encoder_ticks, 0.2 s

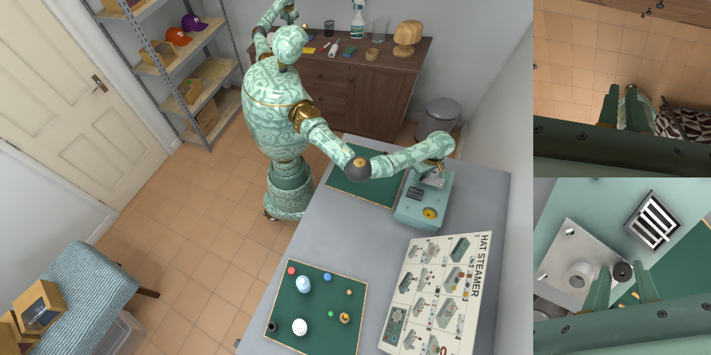R joints 79 85 -70 84 -129 112 51, 412 -583 109, -1 0 -100, -100 -3 1, 31. L joints 89 85 -55 70 143 -153 -95, 364 659 233, -1 0 -100, 62 -78 -1, 11. Torso joints 320. Base. Camera -218 -971 1072, 4 58 -81, 92 -33 -19
2948,3011,1255,3005,585,3323,2624,31,3061,3013,1424,2839,3680,305,967,11,320,0,0,2048

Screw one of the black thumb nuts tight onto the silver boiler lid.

2950,3013,1252,3009,585,3323,2328,31,3061,3013,1424,2840,3680,305,967,11,320,0,0,2048
